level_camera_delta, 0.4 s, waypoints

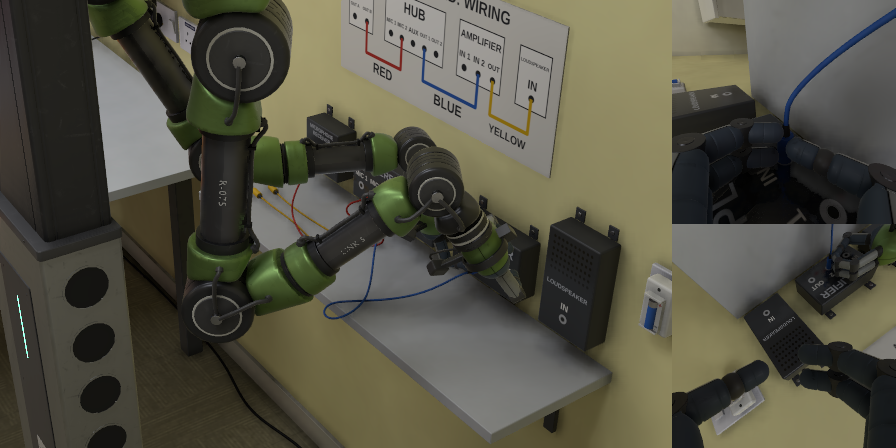R 263 817 1291, 45 65 61, -35 -50 79, 23, tips 0 -21 129, 12 19 131, -12 19 131. L 254 989 1547, 57 57 -59, -28 81 51, 3, tips 0 10 126, 12 -9 128, -12 -11 129. Base. Camera 1070, 1 50 86, 100 -1 0

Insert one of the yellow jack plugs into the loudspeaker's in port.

R480520600493473482501t500500500i500500500m500500500 L420450510507491500522t500512504i500490502m500491501 B500500499
